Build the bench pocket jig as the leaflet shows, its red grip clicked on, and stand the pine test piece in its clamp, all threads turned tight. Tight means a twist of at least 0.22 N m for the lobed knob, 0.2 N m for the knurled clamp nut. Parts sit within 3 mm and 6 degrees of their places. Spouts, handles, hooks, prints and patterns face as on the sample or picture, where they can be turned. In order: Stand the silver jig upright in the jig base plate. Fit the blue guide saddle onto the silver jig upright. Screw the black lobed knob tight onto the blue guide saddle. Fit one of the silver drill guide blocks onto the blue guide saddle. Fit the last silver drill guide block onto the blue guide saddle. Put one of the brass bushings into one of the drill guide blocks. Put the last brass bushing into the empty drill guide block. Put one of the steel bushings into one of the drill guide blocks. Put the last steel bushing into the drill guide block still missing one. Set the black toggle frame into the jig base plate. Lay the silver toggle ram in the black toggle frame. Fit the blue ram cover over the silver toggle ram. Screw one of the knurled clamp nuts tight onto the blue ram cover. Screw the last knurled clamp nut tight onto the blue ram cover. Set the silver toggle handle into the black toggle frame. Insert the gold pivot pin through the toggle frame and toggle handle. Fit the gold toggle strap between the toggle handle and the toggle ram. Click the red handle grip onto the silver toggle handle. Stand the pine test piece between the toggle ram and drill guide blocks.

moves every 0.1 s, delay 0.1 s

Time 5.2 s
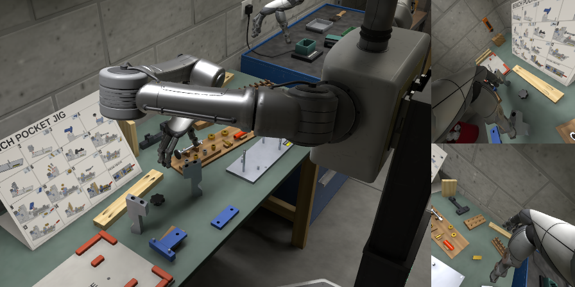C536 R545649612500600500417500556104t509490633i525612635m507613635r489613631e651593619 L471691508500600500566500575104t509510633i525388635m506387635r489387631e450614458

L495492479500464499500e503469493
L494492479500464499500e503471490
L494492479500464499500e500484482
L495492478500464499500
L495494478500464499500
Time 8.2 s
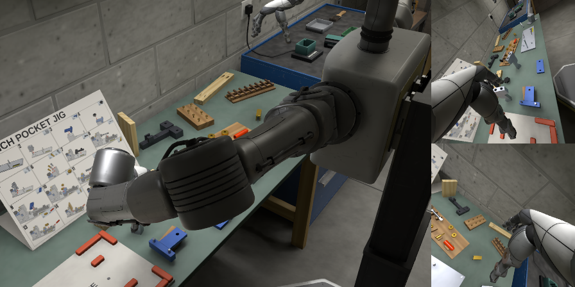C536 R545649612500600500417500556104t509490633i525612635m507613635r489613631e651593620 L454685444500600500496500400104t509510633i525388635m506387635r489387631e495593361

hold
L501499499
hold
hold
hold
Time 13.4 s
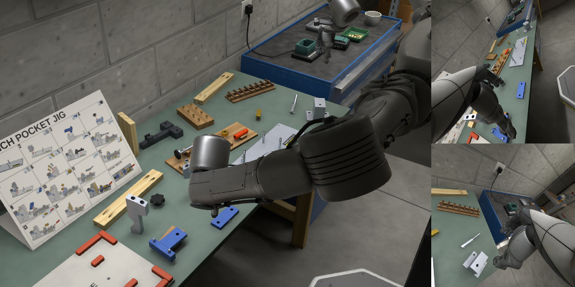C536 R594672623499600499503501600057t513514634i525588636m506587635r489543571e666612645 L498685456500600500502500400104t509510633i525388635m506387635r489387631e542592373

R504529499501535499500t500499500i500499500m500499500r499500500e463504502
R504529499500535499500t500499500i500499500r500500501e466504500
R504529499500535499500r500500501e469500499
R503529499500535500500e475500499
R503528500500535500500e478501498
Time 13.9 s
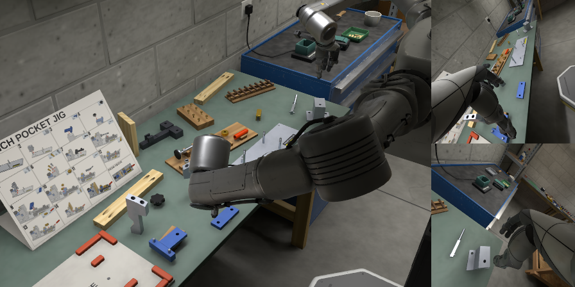C536 R596688622500600500562500578053t513516634i525585635m506585635r489543572e648614646 L498685456500600500502500400104t509510633i525388635m506387635r489387631e542592373

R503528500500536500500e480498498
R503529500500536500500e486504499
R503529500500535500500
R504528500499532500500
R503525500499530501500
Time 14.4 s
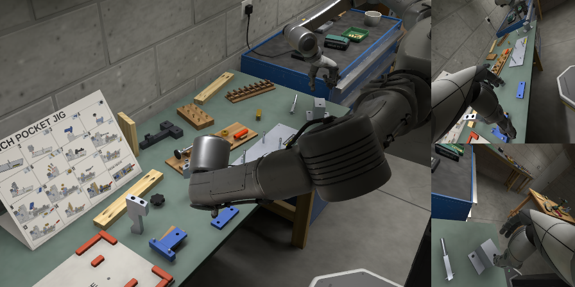C536 R597704622501600501597499524053t513516634i525585635m506585635r489543572e639617645 L498685456500600500502500400104t509510633i525388635m506387635r489387631e542592373

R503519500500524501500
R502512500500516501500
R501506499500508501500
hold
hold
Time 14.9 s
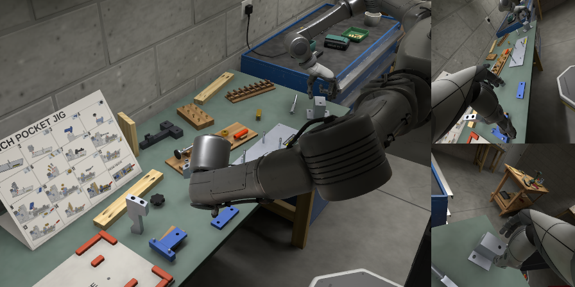C536 R597713622500600500599500487053t513516634i525585635m506585635r489543572e641624645 L498685456500600500502500400104t509510633i525388635m506387635r489387631e542592373

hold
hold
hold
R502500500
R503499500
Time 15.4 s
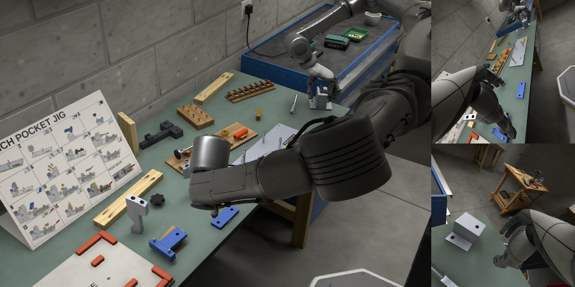C536 R597713622500600500599500487053t513516634i525585635m506585635r489543572e641624645 L498685456500600500502500400104t509510633i525388635m506387635r489387631e542592373

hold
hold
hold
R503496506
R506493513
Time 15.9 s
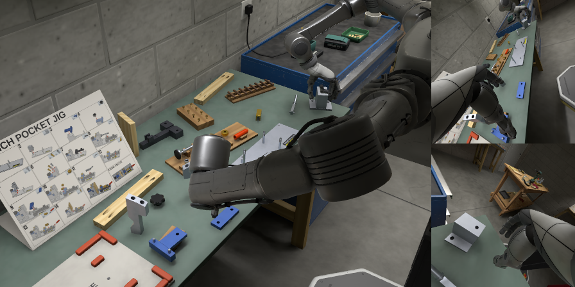C536 R598713622500600500599500487053t513516634i525585635m506585635r489543572e642624645 L498685456500600500502500400104t509510633i525388635m506387635r489387631e542592373

R509490525
R512491534
R514498538
R513506536
R510508527
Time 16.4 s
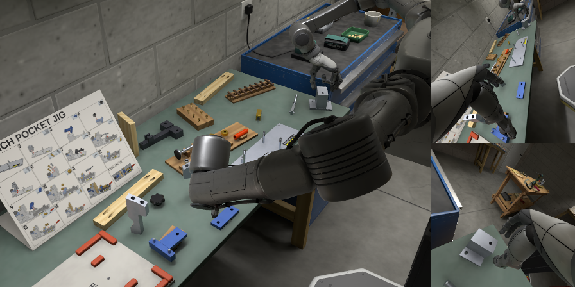C536 R603710638500600500599500487053t513516634i525585635m506585635r489543572e649620646 L498685456500600500502500400104t509510633i525388635m506387635r489387631e542592373

R506507517
R504503508
R502501502
hold
hold
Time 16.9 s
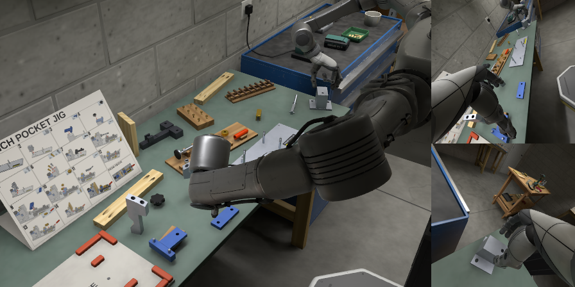C536 R605713644500600500599500487053t513516634i525585635m506585635r489543572e651621646 L498685456500600500502500400104t509510633i525388635m506387635r489387631e542592373

R501504500
R500510500500499500500
R500515499
R500517499
R501515499
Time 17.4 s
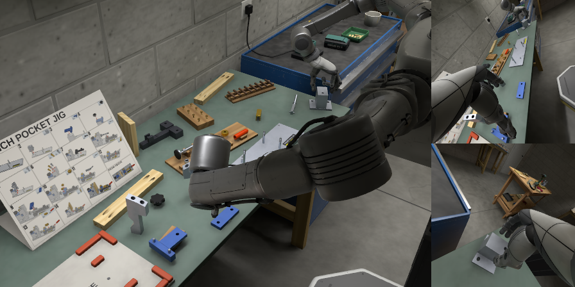C536 R605718644500600500599500488053t513516634i525585635m506585635r489543572e649623646 L498685456500600500502500400104t509510633i525388635m506387635r489387631e542592373

R502511500
R501506500
hold
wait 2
Rt501504500i500497500m500496500
Rt501505500i500495500m500495500
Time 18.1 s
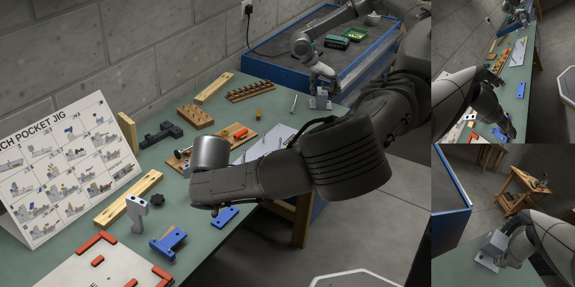C536 R605722644500600500599500488053t513516634i525585635m506585635r489543572e648626646 L498685456500600500502500400104t509510633i525388635m506387635r489387631e542592373

Rt501505500i500495500m500495500
Rt501504500i500495500m500495500
Rt501504500i500495500m500495500
Rt501504500i500495500m500495500
Rt501504500i500498500m501500500
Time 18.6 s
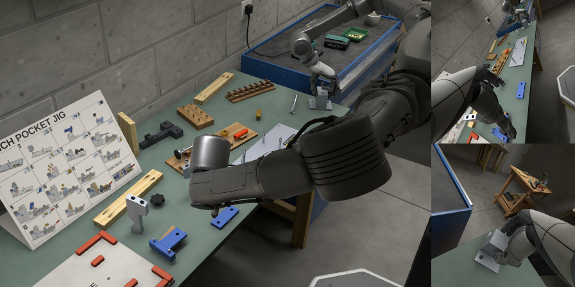C536 R605722644500600500599500488039t514523634i525578635m506578635r489543572e648626646 L498685456500600500502500400104t509510633i525388635m506387635r489387631e542592373

Rt500505499i500497499m500497499r500500499
Rt501516496i499492498m500492497r500500497
Rt502526493i499487497m499487496
R501496499t502527492i498486497m499486495r500500497
R501489499t502528491i498485496m500485495r500500497
R501483500t502528491r500500497
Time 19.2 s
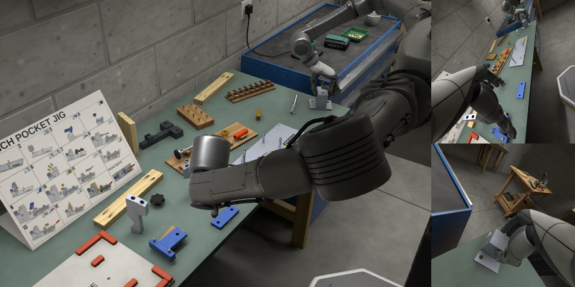C536 R605721644500600500599500488035t514525634i525576635m506576635r489544568e648626646 L498685456500600500502500400104t509510633i525388635m506387635r489387631e542592373

R501480499t502528491r500500497
R502482499t502528492r500501497
Rt502528492r500501497
Rt502528491r500501497
Rt502528491m499486495r500501497
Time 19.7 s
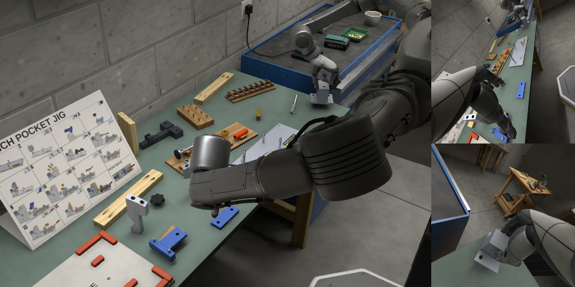C536 R605715644500600500599500488035t514525634i525576635m507576635r489545563e650622646 L498685456500600500502500400104t509510633i525388635m506387635r489387631e542592373

Rt502528491
R498495495500501500500t502528491r500501499e494497500
R493490488500502500500t502528491r500501499
R484484478501503500500t502528492
R475478468500505500500t502528492
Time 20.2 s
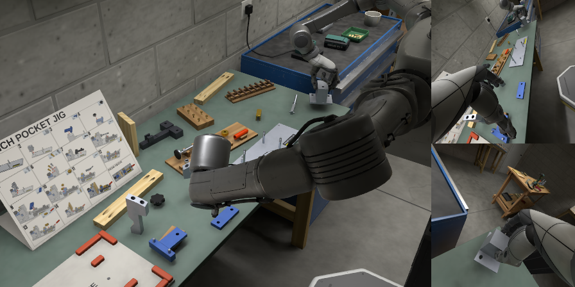C536 R603713641500600500599500486034t514525634i525576635m507576635r489546560e649621646 L498685456500600500502500400104t509510633i525388635m506387635r489387631e542592373

R471474461500506500500t502528492
R469473458500506500500t502528491
R468474458500506500500t502528491
R468477457499506500500t502528491
R468479457499507500500t502528491e464501492
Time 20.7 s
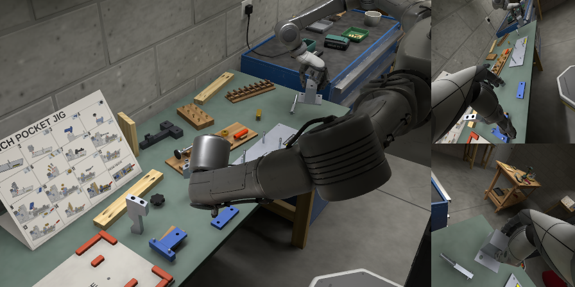C536 R586701621500600501597500475035t514525634i525576635m507576635r489546560e636621644 L498685456500600500502500400104t509510633i525388635m506387635r489387631e542592373

R467482456499507501500t502528491e462501490
R466484455499507501500t502528491e462504488
R466486455499506501500t502528492i499486497e459506485
R466488455499506500500t502528492e460506483
R467490455500506500500t502528491e458505480
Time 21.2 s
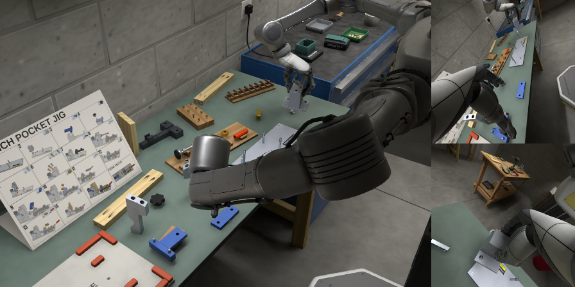C536 R568693597500600501593500464035t514525634i526576635m507576635r489546560e617622639 L498685456500600500502500400104t509510633i525388635m506387635r489387631e542591373

R466491455500507501500t502528491e459506478
R466492455499507501500t502528491e460504476
R466493455499506501500t502528491
R466495455499506501500t502528491
R465497454499507502500t502528491
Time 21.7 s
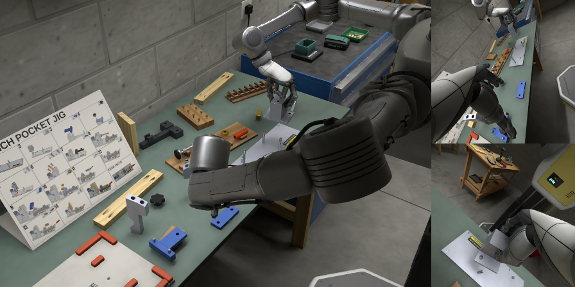C536 R549690573501600501589499454034t514525634i526576636m507576635r489546560e596624627 L498685456500600500502500400104t509510633i525388635m506387635r489387631e542592373

R466500455500507502500t502528491
R466501455500506501500t502528491
R466502455500506501500t502528492
R469502459499506501500t502528492
R475502466499505502500t502528491
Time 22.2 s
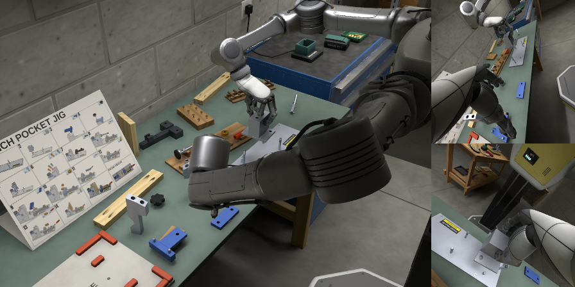C536 R531691549501600501583499444034t514525634i526576636m507576635r489546560e577628608 L498685456500600500502500400104t509510633i525388635m506387635r489387631e542592373

R482503476500504502500t502528491
R489506485t502528491
R495505493t502528491
R499502498499501501500t502528491
Rt502528491
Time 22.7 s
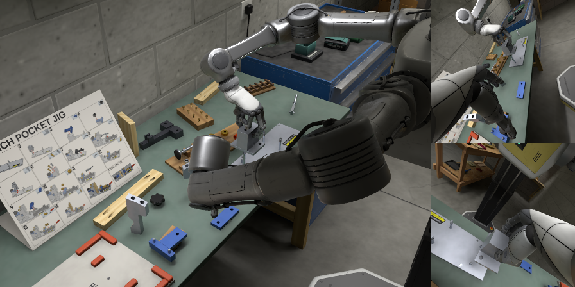C536 R523694540501600500580500440034t514525634i526576636m507576635r489546560e570631597 L498685456500600500502500400104t509510633i525388635m506387635r489387631e542592373

R501498501500500501500t502528491
R502497500t502528492
R502500500t502528492
R502504501t502528491
R502509501t502528491
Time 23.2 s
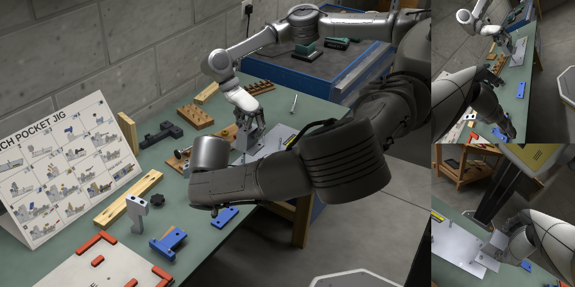C536 R523695540500600500580500440034t514525634i526576636m507576635r489546560e570632597 L498685456500600500502500400104t509510633i525388635m506387635r489387631e542592373

R502511501t502528491
R502516501t502528492
R501521500t502528492i498486496
R500521500t502528492
R500520499t503528491
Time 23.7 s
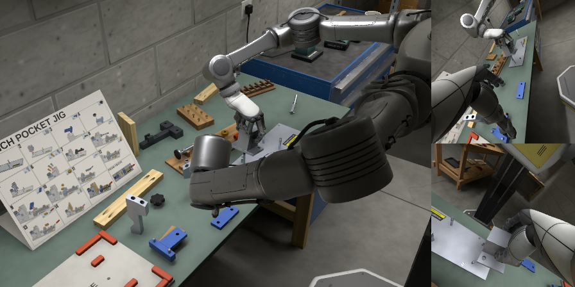C536 R523701540500600500580500439034t514525634i526575635m507576635r489546560e570635596 L498685456500600500502500400104t509510633i525388635m506387635r489387631e542592373

R500519499t503528492
R501519498t503528492
R500518497t503528492
R499517497t503528491
R498514496t503528491
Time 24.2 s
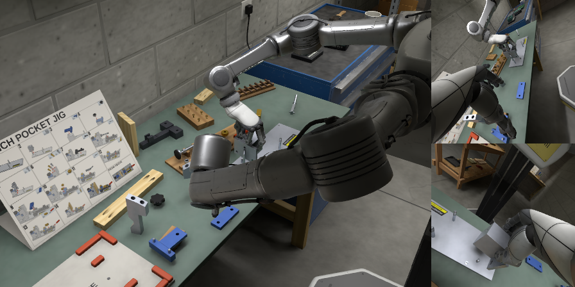C536 R524710541500600500580500440035t514525634i526576635m508575635r489546560e571640595 L498685456500600500502500400104t509510633i525388635m506387635r489387631e542592373

R499510496t503528492
R499507495t503528492
Rt503528492
Rt503528491
R499499496t503528491
Rt503528491
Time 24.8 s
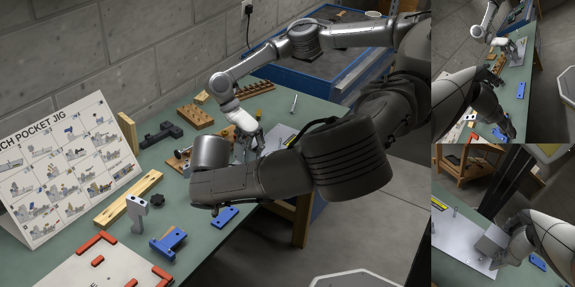C536 R524714541500600500580500440035t514525634i526576635m509576635r489546560e571642594 L498685456500600500502500400104t509510633i525388635m506387635r489387631e542592373

R500498497t503528491
R502495499t503528491
R503490502t503528491
R504484503t503528491
R505477503t503528491
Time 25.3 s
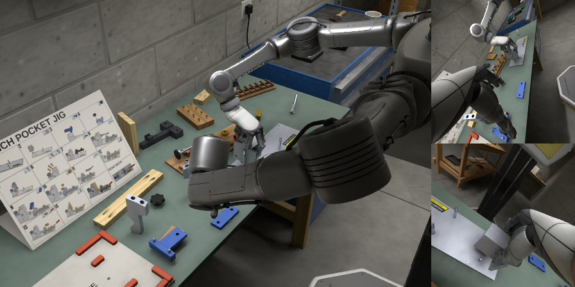C536 R524712541499600500580500440035t514525634i525576635m508575635r489546560e571642595 L498686455500600500502500400104t509510633i525388635m506387635r489387631e542592373

R505472502t502528491
R503470502t502528491
R502469501t502528491
R501472500t502528491
R501476500t502528491
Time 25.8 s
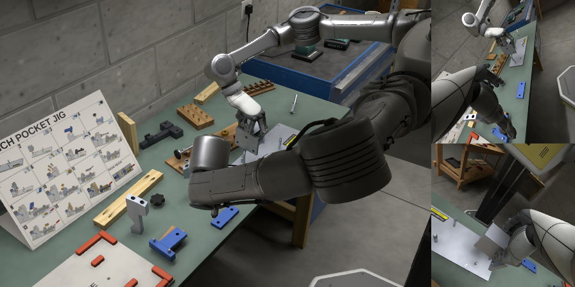C536 R525700542499600500580501440035t514525634i525576635m508575635r489546560e572634599 L498685456500600500502500400104t509510633i525388635m506387635r489387631e542592373

R502482500t502528491
Rt502528491
Rt502528491
Rt502528491
Rt502528491
Rt502528491
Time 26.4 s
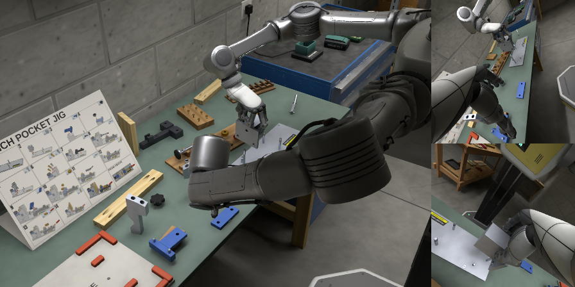C536 R525694542500600500580500440035t514525634i525576635m508575635r489546560e572631600 L498685456500600500502500400104t509510633i525388635m506387635r489387631e542592373

R502497500501500500500t502528491 Lr500509501
Rt502528491 Lr499540495
Rt502528491 Li501500500r500566467
Rt502528491 Lr500554446
Rt502528491 Lr502525453
Rt502528491 Lr501503474
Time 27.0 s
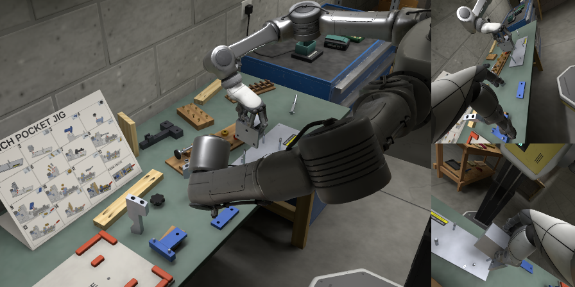C536 R525694542500600501580501440035t514525634i525576635m508575635r489546560e572630600 L498685456500600500502500400104t509510633i526388635m506387635r488456588e542592373

Rt501528491 Lr501500491
Rt501528491 Lr500500495
R502497501499503499500t501528491 Lt501495501i500504501m500503500r500500498
R502498503497507498500t501528491 Lt501491501i500508501m500507500
R503498506495514497500t501528491 Lt502489500i500510500m500510500
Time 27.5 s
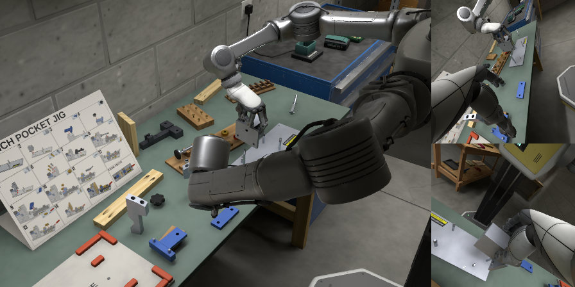C536 R525694542501600500578499437035t514525634i525576635m508575635r489546560e572631600 L498685456500600500502500400101t509507634i526390636m506389635r489457572e542592373

R504499509492521494500t501528491 Lt502490500i500510500m500511500
R504499511490527492500t501528491 Lt502491500i500509500m500511500
R504499512489530490500t501528491 Lt502491500i500510500m500510500
R505499512489530488500t501528491 Lt502490500i500510500m500510500
R505500511490530487500t501528491 Lt499500500i500498500m500501500
